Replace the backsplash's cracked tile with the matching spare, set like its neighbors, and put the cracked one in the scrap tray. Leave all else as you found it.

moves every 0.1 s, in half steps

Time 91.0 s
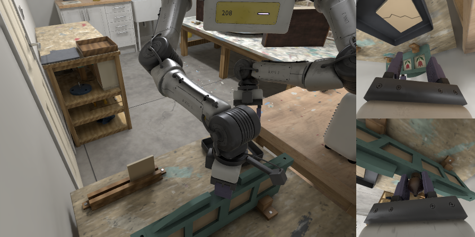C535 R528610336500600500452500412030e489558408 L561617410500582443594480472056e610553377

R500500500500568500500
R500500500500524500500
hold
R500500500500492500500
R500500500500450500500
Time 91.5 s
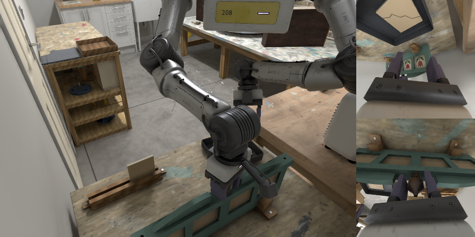C535 R528610336500600500429500429040e489559408 L561617410500582443594480472056e610553377

R500498500500406500500
R500500500500386500500
R500500500500382500500e489482493
R500500500500382500500
R499498498500382500500
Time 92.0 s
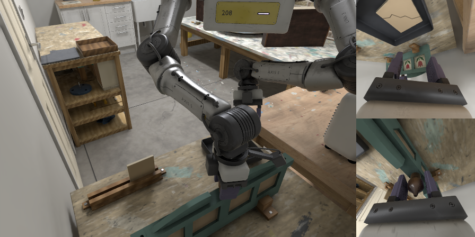C535 R528610336500600500522500402040e487555407 L561617410500582443594480472056e610553377

R500500500500382500500
R500500500500382500500e493484495
R500500500500382500500
R499500498500382500500
R500500500500382500500
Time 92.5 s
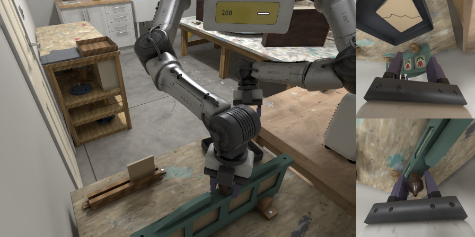C535 R528610336500600500597500477040e486552406 L561617410500582443594480472056e610553377

R500500500500382500500e496484495
R500500500500382500500
R500498500500382500500
R500500500501382502500
R500500500501382502500
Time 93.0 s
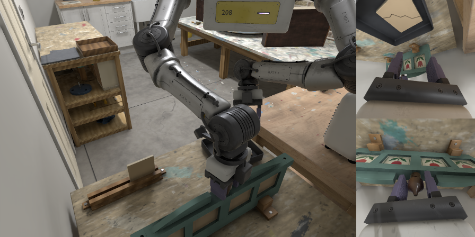C535 R528610336500600500564500577040e486549405 L561617410500582443594480472056e610553377

R500500500500382500500e496486495
R500500500500390500460
R500500500500432500500
R501500502500476500500
R500500500500496500500
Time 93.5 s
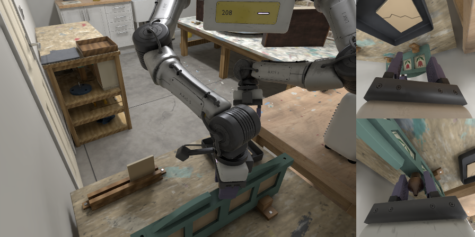C535 R528610336500600500494500600032e485547404 L561617410500582443594480472056e610553377

hold
hold
hold
hold
R500500500500550500500
R500500500500600500500
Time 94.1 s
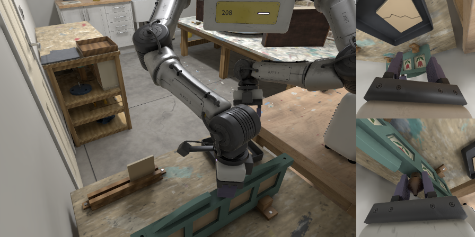C535 R528610336500600500519500598030e485547404 L561617410500582443594480472056e610553377

R500500500500616500500e500506503
R500500500500618500500
R500500500500618500500
R500500500500618500500
R500500500500618500500e501506504
